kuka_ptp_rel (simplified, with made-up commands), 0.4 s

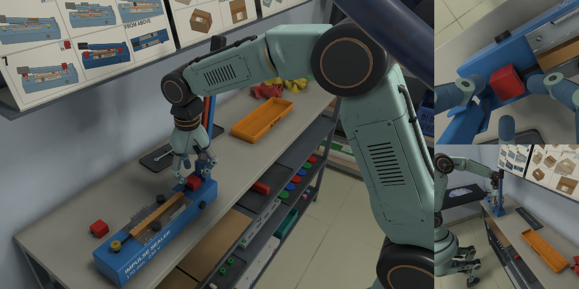R joints -1 14 94 -4 62 -26, 475 -4 953, 0 -6 -100, 87 49 -3, 48, tips 0 -32 146, 27 16 146, -28 16 146. Torso joints 165. Base. Camera 51 494 1489, 47 -68 -57, -82 -58 1

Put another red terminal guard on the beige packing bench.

PTP_REL {A1 -0.10, A2 1.23, A3 1.74, A4 -0.15, A5 -2.97, A6 0.37}
GRIP(51.5)
SET_thumb({thumb_x 0.0, thumb_y -2.3, thumb_z 1.1})
SET_index({index_x 3.7, index_y 2.6, index_z 1.2})
SET_middle({middle_x -3.6, middle_y 1.5, middle_z 1.1})
